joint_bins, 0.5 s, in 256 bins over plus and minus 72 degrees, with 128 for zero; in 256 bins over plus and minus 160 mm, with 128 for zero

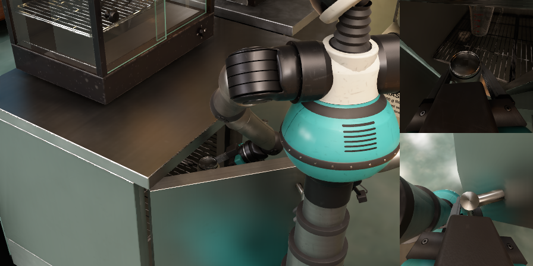R joints 12 48 -85 114 10 -31 11, 156 -10 696, 17 59 -79, 96 -27 0, 22. L joints 51 4 -121 51 37 -89 153, 392 195 681, 28 77 -58, 94 -34 0, 65. Torso joints 271. Camera -866 448 1731, 80 -15 -58, -18 -98 0

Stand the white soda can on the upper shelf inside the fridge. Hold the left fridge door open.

128 128 128 128 128 128 128 43 120 138 127 117 110 151 122 182 128
